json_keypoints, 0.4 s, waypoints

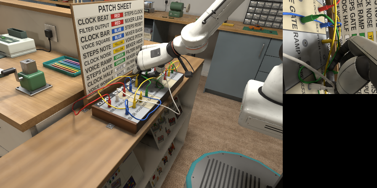R 593 132 48, 35 -49 -80, 82 57 1, 0, tips 22 53 154, 26 78 158, 9 64 89, -14 61 80, -31 59 72. Base. Camera 245 830 421, 40 -76 -51, -87 -50 6
{"arm": {"points": [550.6, 191.4, 144.0, 584.8, 126.7, 48.3, 601.2, 138.2, 48.6], "thumb": [22.1, 53.5, 154.1], "index": [25.8, 78.2, 157.7], "middle": [9.4, 63.7, 88.7], "ring": [-14.0, 61.0, 79.7], "little": [-30.9, 58.9, 72.3]}, "base": [0.0, 0.0, 0.000]}

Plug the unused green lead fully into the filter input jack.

{"arm": {"points": [550.4, 189.4, 136.8, 584.2, 124.4, 41.3, 600.6, 135.8, 41.4], "thumb": [26.8, 71.7, 144.9], "index": [30.5, 59.7, 146.4], "middle": [9.4, 63.6, 88.7], "ring": [-14.2, 61.1, 79.4], "little": [-30.6, 58.9, 73.1]}, "base": [0.0, 0.1, 0.000]}
